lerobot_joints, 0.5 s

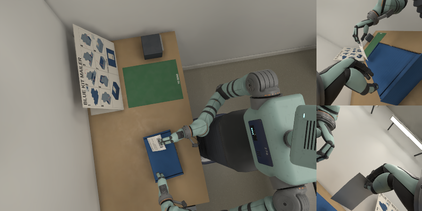R joints 9 11 -34 121 -41 -47 67, 483 -70 179, 86 8 -50, 49 5 87, 0, tips 12 40 103, 19 46 105, 4 49 105. L joints 43 27 -16 86 104 -100 -24, 521 109 124, 12 -16 -98, -8 98 -17, 20, tips 13 -23 104, 18 -55 105, 4 -56 106. Torso joints 313. Base. Camera 516 -93 1209, -5 -15 -99, -98 18 2
{"right_j1.pos": 8.9, "right_j2.pos": 10.7, "right_j3.pos": -34.0, "right_j4.pos": 120.6, "right_j5.pos": -40.6, "right_j6.pos": -47.4, "right_j7.pos": 66.7, "right_grip.pos": 0, "right_thumb_x.pos": 12.0, "right_thumb_y.pos": 40.3, "right_thumb_z.pos": 102.6, "right_index_x.pos": 18.7, "right_index_y.pos": 45.7, "right_index_z.pos": 104.6, "right_middle_x.pos": 4.0, "right_middle_y.pos": 48.9, "right_middle_z.pos": 104.8, "left_j1.pos": 43.0, "left_j2.pos": 26.8, "left_j3.pos": -15.6, "left_j4.pos": 85.7, "left_j5.pos": 104.3, "left_j6.pos": -99.5, "left_j7.pos": -23.9, "left_grip.pos": 25, "left_thumb_x.pos": 12.9, "left_thumb_y.pos": -22.8, "left_thumb_z.pos": 104.3, "left_index_x.pos": 17.6, "left_index_y.pos": -55.3, "left_index_z.pos": 105.2, "left_middle_x.pos": 3.6, "left_middle_y.pos": -55.6, "left_middle_z.pos": 105.5, "t1.pos": 312.9, "forward.pos": 0.0, "left.pos": 0.0, "turn_left.pos": 0.0}

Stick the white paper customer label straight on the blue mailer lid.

{"right_j1.pos": 16.7, "right_j2.pos": 6.7, "right_j3.pos": -44.7, "right_j4.pos": 112.1, "right_j5.pos": -46.6, "right_j6.pos": -58.7, "right_j7.pos": 78.5, "right_grip.pos": 0, "right_thumb_x.pos": 19.8, "right_thumb_y.pos": 64.2, "right_thumb_z.pos": 88.6, "right_index_x.pos": 16.1, "right_index_y.pos": 27.5, "right_index_z.pos": 95.4, "right_middle_x.pos": 3.9, "right_middle_y.pos": 38.5, "right_middle_z.pos": 99.5, "left_j1.pos": 42.8, "left_j2.pos": 26.7, "left_j3.pos": -15.6, "left_j4.pos": 85.7, "left_j5.pos": 104.3, "left_j6.pos": -99.5, "left_j7.pos": -24.0, "left_grip.pos": 25, "left_thumb_x.pos": 13.0, "left_thumb_y.pos": -22.8, "left_thumb_z.pos": 104.2, "left_index_x.pos": 17.6, "left_index_y.pos": -55.2, "left_index_z.pos": 104.9, "left_middle_x.pos": 3.2, "left_middle_y.pos": -55.6, "left_middle_z.pos": 105.3, "t1.pos": 313.6, "forward.pos": 0.0, "left.pos": -0.1, "turn_left.pos": 0.0}
